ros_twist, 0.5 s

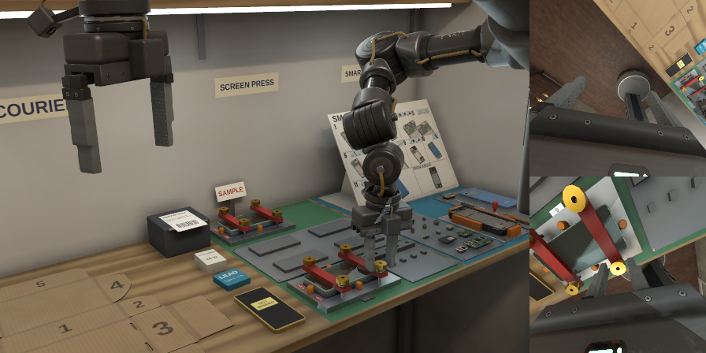R 368 -167 907, 0 0 -100, -72 -70 0, 35. L 516 366 1258, 0 0 -100, 0 -100 0, 110. Base. Camera 133 802 1391, 43 -85 -29, -90 -44 -3

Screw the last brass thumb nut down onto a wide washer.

right_twist: {linear: {x: 0.000, y: 0.000, z: 0.000}, angular: {x: -0.01, y: 0.01, z: 2.25}}
right_gripper: {position: 0.035}
left_twist: {linear: {x: 0.000, y: 0.000, z: 0.000}, angular: {x: 0.00, y: 0.00, z: 0.00}}
left_gripper: {position: 0.110}
cmd_vel: {linear: {x: 0.000, y: 0.000}, angular: {z: 0.000}}
